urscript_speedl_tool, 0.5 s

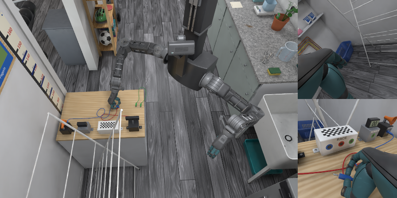R -297 1473 903, 31 93 -21, -73 10 -67, 1, tips 18 35 106, 22 56 108, 7 45 63, -10 44 55. L 371 1239 462, 0 100 0, 68 0 73, 96, tips 15 12 123, 21 -106 124, 4 -106 125, -13 -107 122. Base. Camera 1524, -2 83 55, 100 2 0

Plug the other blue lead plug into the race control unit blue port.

speedl(in_tool([0.030, 0.045, 0.013, -0.36, 0.11, 1.04]), a=5) # right
rq_move(255) # right
set_thumb([0.000, 0.002, 0.000]) # right
set_index([0.000, -0.004, -0.002]) # right
set_middle([0.000, 0.000, 0.000]) # right
set_ring([0.000, 0.000, 0.000]) # right
speedl(in_tool([0.000, 0.000, 0.000, 0.00, 0.00, 0.00]), a=5) # left
rq_move(0) # left
set_thumb([0.000, 0.000, 0.000]) # left
set_index([0.000, 0.000, 0.000]) # left
set_middle([0.000, 0.000, 0.000]) # left
set_ring([0.000, 0.000, 0.000]) # left
set_base([0.000, 0.000, 0.000])
